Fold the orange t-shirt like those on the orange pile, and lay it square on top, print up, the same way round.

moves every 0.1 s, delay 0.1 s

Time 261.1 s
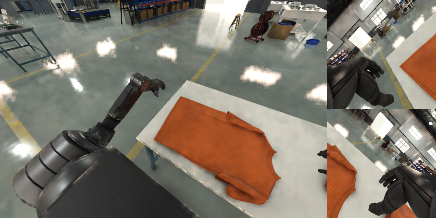C548 R647609287513597522549474583050t513508604i518571605m503571605r490570602l477573592e623550186 L488609381513597522451526417050t512492604i518430605m503429605r490429602l477427591e428608302 E531548

E391505
E417504
hold
hold
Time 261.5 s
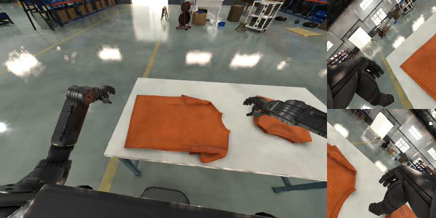C549 R605609346502597526507474596050t513508604i518571605m503571605r490570602l477573592e629549245 L421608359502597526493526404050t512492604i518430605m503429605r490429602l477427591e403608262 E504550

hold
hold
hold
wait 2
B502502500
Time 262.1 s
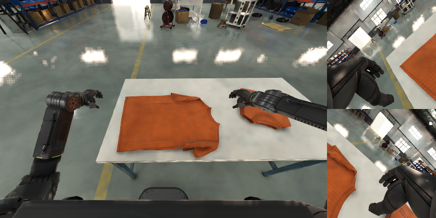C549 R596609354500597526499474597050t513508604i518571605m503571605r490570602l477573592e628549255 L411608353500597526500526403050t512492604i518430605m503429605r490429602l477427591e401608254 E500550

B511508501
B523518502
B533526503
B536529504
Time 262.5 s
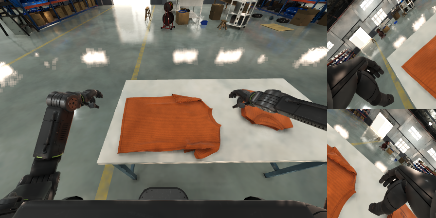C549 R596608355499596526500474596050t513508604i518571605m503571605r490570602l477573592e626549258 L411607354499596527500527404050t512492604i518430605m503429605r490429602l477427591e399608257 E500550

B533525503
B523518502
hold
hold
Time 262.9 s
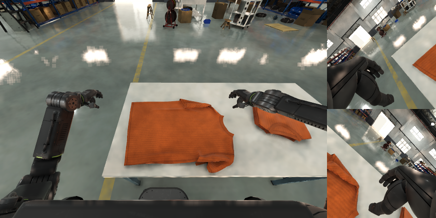C550 R597609353501597525499475597050t513508604i518571605m503571605r490570602l477573592e630549252 L412610352500597525501525403050t512492604i518430605m503429605r490429602l477427591e403607251 E500550

L504495494
hold
hold
hold
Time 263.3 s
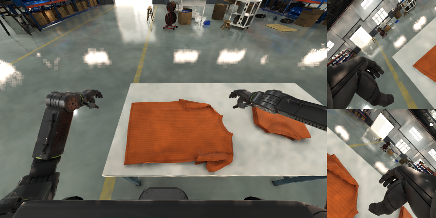C549 R596608354500596526500474596050t513508604i518571605m503571605r490570602l477573592e627549257 L411608353499596526500526404050t512492604i518430605m503429605r490429602l477427591e400608255 E500550

hold
hold
hold
hold
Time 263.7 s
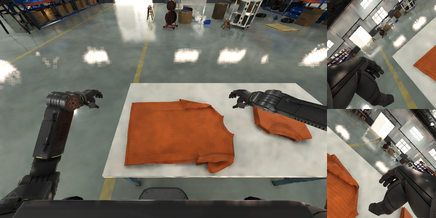C550 R596608354500597526499474597050t513508604i518571605m503571605r490570602l477573592e628549255 L411608353500597526500526403050t512492604i518430605m503429605r490429602l477427591e401608254 E500550

hold
hold
L499500499
R500503498e500504501 L500504498e500505501
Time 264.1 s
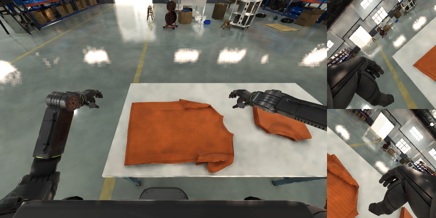C550 R596609354500597526499474597050t513508604i518571605m503571605r490570602l477573592e628549255 L411608353500597526500526403050t512492604i518430605m503429605r490429602l477427591e401608254 E500550

R500511498e500512501 L500511498e500512501
R500520499e500520501 L500520499e500520501
R499527500e499525502 L499527500e501525500
R499531500e499527503 L499531499e502528499
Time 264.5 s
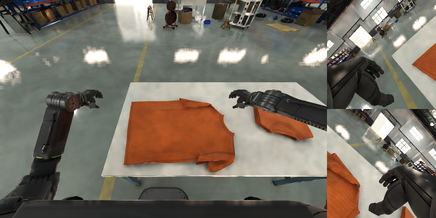C549 R596609354500597526499474597050t513508604i518571605m503571605r490570602l477573592e628549256 L411609353500597526500526403050t512492604i518430605m503429605r490429602l477427591e401608254 E500550

R499529499e499527502 L500529499e501527499
R500527498e500526501 L500527498e501526500
R500524498e500525501 L500524499e500525501
R500524499e500525501 L499524499e500525501
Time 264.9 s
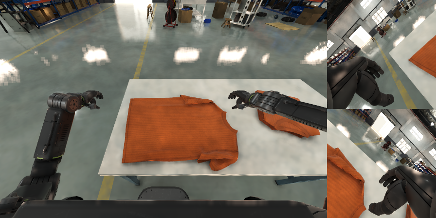C550 R596610354500597526499474597050t513508604i518571605m503571605r490570602l477573592e628550256 L411610353500597526500526403050t512492604i518430605m503429605r490429602l477427591e401608253 E500550

R500524499e500525501 L499525499e500525501
R500524499e500525501 L500525499e500525501
R500521499e500524500 L500522499e500525502
R499515499e500522500 L500516499e499521504
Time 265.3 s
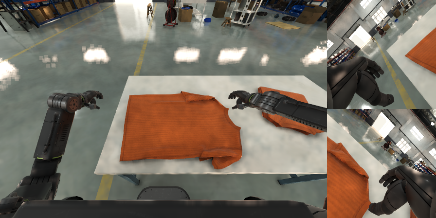C550 R596610354500597526499474597050t513508604i518571605m503571605r490570602l477573592e628550256 L411610353500597526500526403050t512492604i518430605m503429605r490429602l477427591e401608253 E500550

R499508499
hold
hold
hold
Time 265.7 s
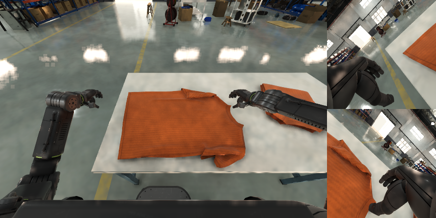C550 R596608354500597526499474597050t513508604i518571605m503571605r490570602l477573592e628549255 L411608353500597526500526403050t512492604i518430605m503429605r490429602l477427591e401608254 E500550

hold
R485499511498500500500t500502500l500499500 L510500512498500500500t500498500i500501500r500501500l500501500e497492515
R470498523495500500500t500501500r500499500l500498500 L520501524495500500500m500502500l500502500e496483529
R459497532493500500500t500506500i500498500m500499500 L526502534493500500500t501495500i500503500m500501500e496477540
R456497535493500500500t500502500m500498500r500498500l500499500 L527503536493500500500t500498500i500502500m500502500r500502500l500501500e500475542
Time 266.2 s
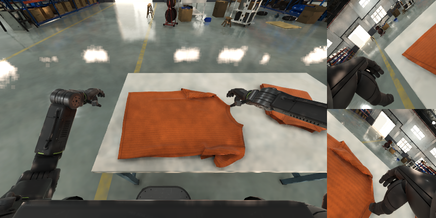C549 R592608358500597524499476597049t513509604i518571605m503571605r490570602l477572592e626548262 L414608357500597524500524403049t512491604i518430605m503430605r490430602l477428591e400605259 E500550

R455497534493500500500t500504500i500498500m500499500 L528502536494500500500t500496500i500502500m500501500e505475542
R456496532494500500500t500509499i500495500m500497500r500498500l500499500 L529501534494500500500t500500501m500502500l500501500e512478542
R456496532494500500500t500501500i500499500m500499500 L529500534494500500500t500501500e517478543
R456496532494500500500t500505500i500497500m500497500l500498500 L529501535493500500500t500501500i500501500m500502500r500502500l500502500e524480543
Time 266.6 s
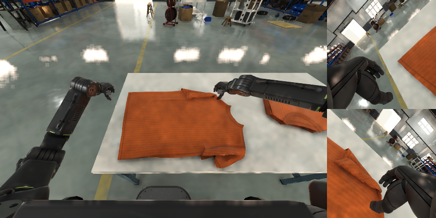C550 R577608369500599514499486599042t513514604i518568605m503569605r490568602l477570592e616543279 L424610369500599515500515401043t513488605i518432605m503431605r490431602l477430591e401597273 E500550

R456496533493500500500t499496500i500501500r500499500 L529501536494499500500t500496499i500502500m500501500e531482542
R456497533493500500500i500499500r500498500l500498500 L530501536494500500500t500498500m500502500l500502500
R456497533494500500500l500499500 L530501535494500500500t500495500i500503500
R458497531495500500500t500499500 L528500533494500500500t500501500i500501500
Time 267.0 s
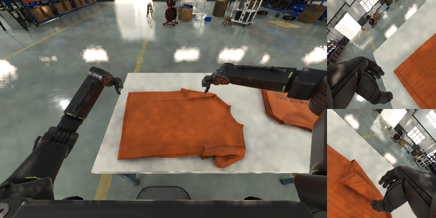C550 R561607381500600505500495600039t513514604i518566605m503566605r490567602l477568592e601540294 L435611382500600506501506400040t513486604i518434605m504433605r490433602l477432591e411590287 E500550

R471497521496500500500 L520500522496500500500
R485498510 L511499511i500499500
hold
hold
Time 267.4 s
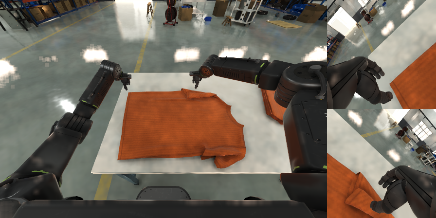C550 R550606389500600499499501600040t512513604i518566605m503566605r490566602l477568592e588542302 L442611390500600499501499400040t512487604i518435605m504434605r490433602l477432591e421585296 E500550

hold
hold
hold
R501500499
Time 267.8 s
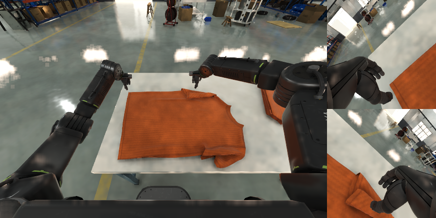C550 R550606389500600500499500600040t512513604i518566605m503566605r490566602l477568592e587542303 L442611391500600500501500400040t512487604i518435605m504434605r490433602l477432591e422585297 E500550

R502500499 L500500499
hold
hold
hold
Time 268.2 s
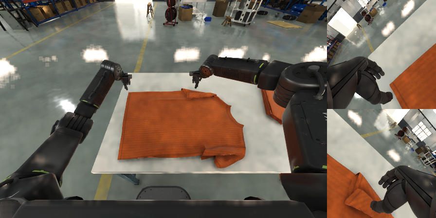C550 R550606389500600500499500600040t512513604i518566605m503566605r490566602l477568592e588542303 L442611391500600500501500400040t512487604i518435605m504434605r490433602l477432591e422585297 E500550

R499513499t500502500i500497500m500498500r500498500l500499500 L502510503
R498528500t500504500m500499500r500494500l500494500e490513506 L504522506
R497539500501500499500t501517497i500491498m500496499e489519506 L505531509
R497539500501499499500t500503500i500496500m500496500l500497500e488520507 L505532509
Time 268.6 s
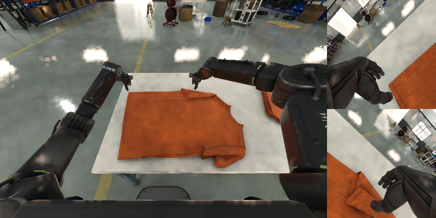C550 R550610390500600499500501600037t512515604i518564606m503565605r490564602l477566592e587544303 L443615392500600500501500400040t512487604i518435605m504434605r490433602l477432591e423585297 E500550

R498531499t500500501m500496500l500499500 L503527506
R499522498t501506499i500496500m500498500 L501520502
R500516498t500498500i500501500m500499500 L500516499
R500514498t500498500i500501500m500499500 L500514498
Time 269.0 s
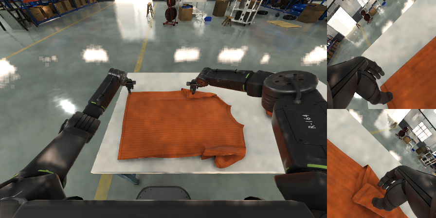C550 R549622390501600500499500600026t513521604i518559605m503561605r490560602l477562592e584550304 L444625395500600500501500400040t512487604i518434605m504434605r490433602l477432591e427586298 E500550

R500513499 L500514498
R500513499 L500514498
hold
L500504498
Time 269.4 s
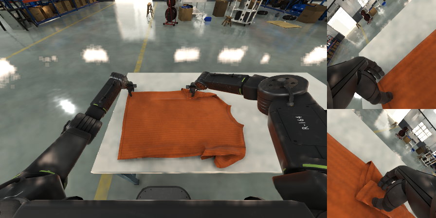C550 R549627390501600500499500600027t513520604i518559605m503560605r490560602l477562592e583553305 L444630395500600500501500400040t512487604i518434605m504434605r490433602l477432591e428588298 E500550

hold
R499500499 L500502499
hold
hold
Lt501500501
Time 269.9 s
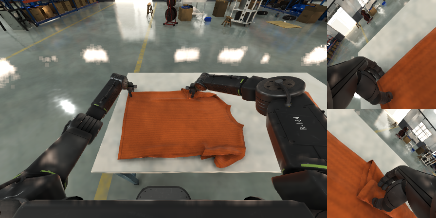C550 R549628390500600500499500600027t513520604i518559605m503560605r490560602l477562592e582554306 L444631395500600500501500400040t512487604i518435605m504434605r490433602l477432591e429588298 E500550

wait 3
Rt500502500i500498500r500496500l500496500 L500502498t501496500i500502500m500501500r500505500l500505500
Rt501512497i500493498m500497499r500495500l500494500 Lt501485497i500507499m500504499r500507500l500506500
Rt502525492i500486496m500493498 L500502497t503472492i500514497m500507498
Rt504534485i499482494m500490497r500497500l500497500 L500502497t504462484i499520494m500511497r499504500l500503500
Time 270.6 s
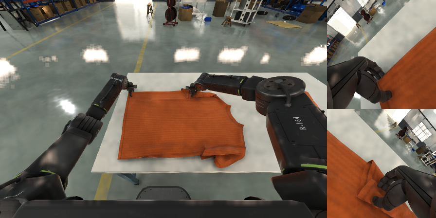C550 R549628390500600500499500600018t513526603i518555604m503558604r490556602l476558592e582554306 L444631395500600500501500400030t512480604i518439605m504437604r490438602l477437591e429588298 E500550

Ri499485495m500491498r500497500l500497500 L500501497t504470486i499517495m500511498r499504500l500504500
R499499498t503517491m500493499r500496500l500496500 L500499497t502483492i500513496m500509498r500506500l500506500
Rt503512493i500486495r500495500l500495500 Lt502488495i500513497m500506500r500506500l500506500
Rt502510495i500486495m501495499r500495500l501495500 L500499497i500514496m500506499r500506500l500506500
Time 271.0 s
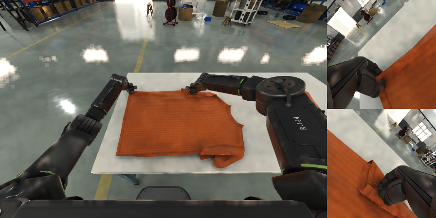C550 R549629390501600500499500600000t513544597i517550604m503549603r490552602l476554592e582554305 L444631394500600500501500400000t515459598i518447603m503447603r489444602l477443592e428589297 E500550

Rt502508497i500487496m501496499r500496500l501496500 L500499497m500506499r500505500l500505500
Rr500496500l500497500 L500500496t501488494i499515495m500506498r500504500l500504500
Rt501508497i499488496m500496499l500497500 Lr500503500l500503500
Rt501510495i498486495m500495499r500497500 L499500496t501484492i498517494m501507498
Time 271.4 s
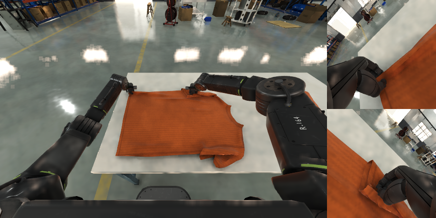C550 R549629390500600500499500600000t514543599i519549605m504549604r490547602l477549592e582554305 L444631394500600500501500400000t515459599i518448604m503449603r489450602l477449592e428589296 E500550

Rt502512494m500494498l500498500 Lt502481489i499519493m501508498r500502500l500502500
Rt503516491i498483493m500493497 L499500497t502480488i499520492m500509497
Rt504520487i499480491m500492496r500499500l500498500 L500500497t503479487i499521491m500509496r500502500l500502500
Rt504521486i501479490m501491496r500498500 L500500497i497521491m500510496r500502500l500502500
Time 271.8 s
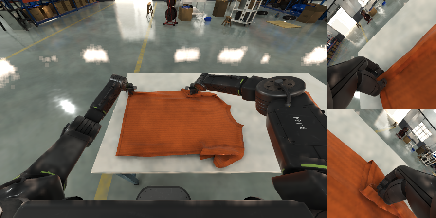C550 R549629390500600500499500600000t512543599i514549605m503547604r490545602l477546592e582554305 L444631393500600500501500400000t515459599i519448605m503450604r489452602l477451592e427590296 E500550

Rt505521486 Li500522491
Rm501491496l500499500 Lt504478486r500502500
Rt504520487i500478489 Lt504478486l500501500
Ri500477489r500495497 Lt503477486i500523490m501509496
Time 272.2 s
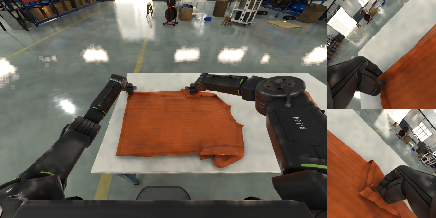C550 R549629390501600500499500600000t514546598i516550606m503547604r490543602l477545592e582554305 L444631393500600500501500400000t514459600i517448605m503451605r489455602l477453592e427590296 E500550

Rm501491496l500499500 Lr500501500l500501500
Ri499476489 Lt503477485m501510495l500501500
Rt504519488 Lm501510495r500501500l500501500
Rt504519487m502491495l500499500 Li499524490
Ri498476488m502490495
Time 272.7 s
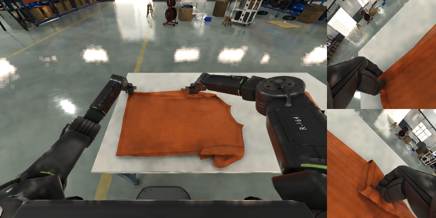C550 R549629390500600500499500600000t514547598i518549606m502546604r490538600l477544592e582554306 L444631393500600500501500400000t515458600i517447606m503451605r489456602l477454592e427590296 E500550

Rl500499500
Rt503519486 Ll500501500
Lm500510495
hold
Lr500501500
Lt502476484
R500498498
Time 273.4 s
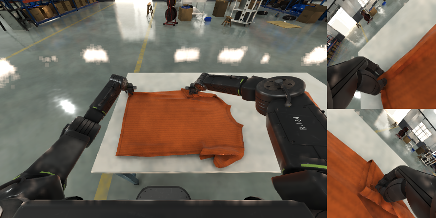C550 R549629390501600500499500600000t515547598i520549606m505546605r490538600l477543592e582554305 L444631393500600500501500400000t516458600i520448606m503452605r489457602l477455592e427590296 E500550

R502491496501500500500 L500498498
R505482493502500500500 L500495497
R506476491503501500500 L500492496i496524489
R507474489504501500500 L501490496
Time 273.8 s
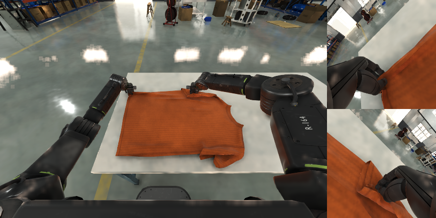C550 R550625389501600502499498600000t515547598i520549606m505546605r490538600l477543592e584552304 L444630392500600500501500400000t517458600i520448606m503452605r489457602l477455592e426590295 E500550

R507474489504500501500m499490495e515484493 L500490496
R507475490503500501500 L500490497
R506475490503500500500 L500490497
R506476490503500500500l500499500 L500491497
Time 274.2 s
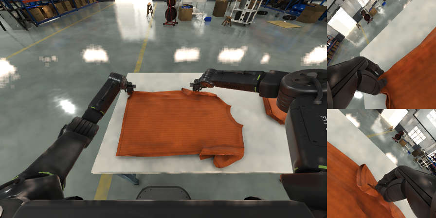C550 R552616386500600507499493600000t515547598i519549606m504545605r490538600l477543592e591546301 L444627391500600500501500400000t516458600i520448606m503452604r489457602l477455592e425590295 E500550

R504483493 L500493498
hold
hold
R500499499
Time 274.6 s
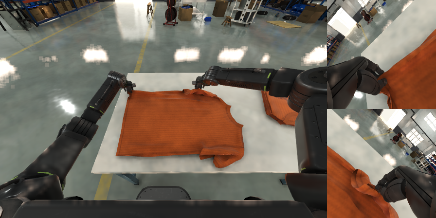C550 R554611384500600509499491600000t515547598i519549606m503545605r490538600l476542592e595543299 L444625391500600500501500400000t516458600i520448606m503452604r489457602l477455592e424590295 E500550

hold
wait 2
L499499498
R500499498 L499498497
hold
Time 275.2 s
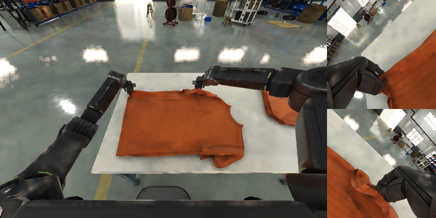C550 R554611384500600509499491600000t515547598i519549606m503545605r490538600l476542592e595543298 L444625391500600500501500400000t516458600i520448606m503452604r489457602l477455592e424590295 E500550

L500499498
hold
hold
hold
hold
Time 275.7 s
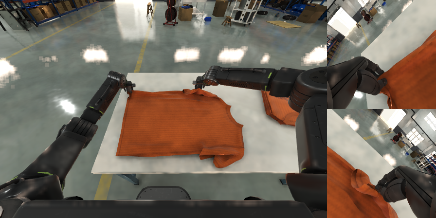C550 R554611384500600509499491600000t515547598i519549606m503545605r490538600l476542592e595543298 L444625391500600500501500400000t516458600i520448606m503452604r489457602l477455592e424590295 E500550

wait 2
R500494492502500500500 L499496495502499499500
R500489486503500500500 L499493490505499499500
R500486481504500500500 L499491486507500500500
R500485479504500500500 L498490485508500500500
R500487480505501500500 L498491486508500500500
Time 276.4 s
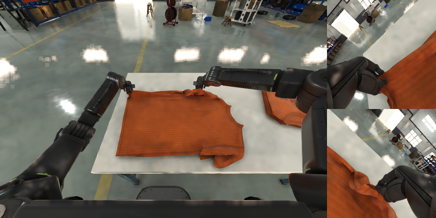C550 R554608380500599512499488599000t515547598i519549606m503545605r490538600l476542592e599541295 L444623388500600505501505400000t516458600i520448606m503452604r489457602l477455592e421592292 E500550

R500490480505500500500e512495489 L498493486507500500500
R500495480505500500500 L499495486507500500500
R500498479505500500500 L499497486506500500500e488507486
R500502478505500500500 L499499486506500500500
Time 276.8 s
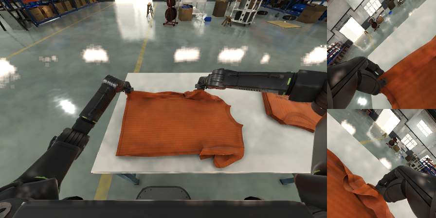C550 R554604374500598518499482598000t515547598i519549606m503545605r490538600l476542592e604540291 L443620384500599514501514401000t516458600i520448606m503452604r489457602l477455592e416596286 E500550

R500505478505500500500 L500500486506500500500
R500507478505500500500 L500501486506500499500
R500507478505500500500 L500501486506500500500
R499508479505500500500 L499502486506500500500
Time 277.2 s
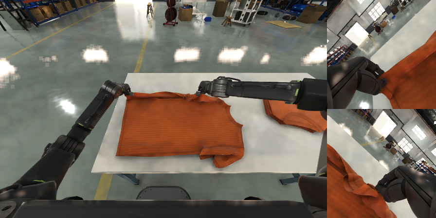C550 R554606367500597525500475597000t515547598i519549606m503545605r490538600l476542592e609542287 L443621380500598522501522402000t516458600i520448606m503452604r489457602l477455592e412599281 E500550

R499510479505500500500 L499502486507500500500
R500512480505500500500 L499504487506500500500
R500515480505500500500 L500505488506500500500
R500518480505500500500 L500507488506500500500
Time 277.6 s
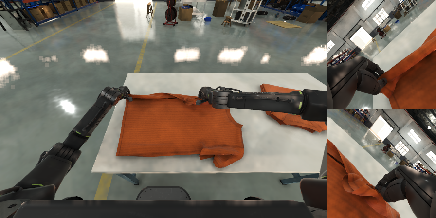C550 R554609360500595531500469595000t515547598i519549606m503545605r490538600l476542592e612547284 L443621376500596529501529404000t516458600i520448606m503452604r489457602l477455592e409603275 E500550

R500520481505500500500t503520486 L500508488506500500500
R500521482505500500500e503515496 L500509488505500500500
R500521482505500500500e502514497 L500508489505500500500
R499521482505500500500e501514498 L500508489506500500500
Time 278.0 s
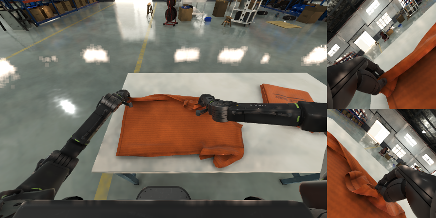C550 R554616354500593537500463593000t515547598i519549606m503545605r490538600l476542592e615553282 L443624372500593536501536407000t516458600i520448606m503452604r489457602l477455592e408606269 E500550

R499520482505500500500i497476488 L500508489506500500500
R499513487
R500506493
Rm501491495
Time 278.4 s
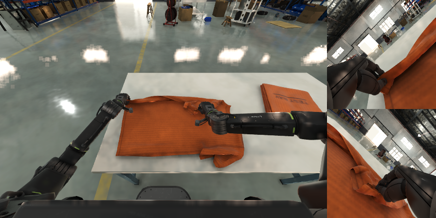C550 R554623348500591542500458591000t514547599i518549606m503545605r490538600l476542592e615557281 L443627369500591542501542409000t516458600i520448606m503452604r489457602l477455592e407608264 E500550

hold
hold
Ri498475488
hold
